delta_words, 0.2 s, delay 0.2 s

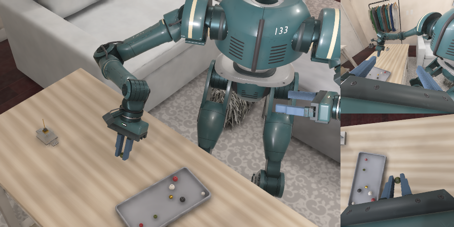R -145 993 837, -23 90 -36, -85 0 53, 17. L 313 784 846, -87 24 43, 49 33 80, 110. Base. Camera 1119, 0 70 71, 100 0 0

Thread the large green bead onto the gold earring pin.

R left 83 up 4 away 57 cw 16 close 2 L right 0 B500500500
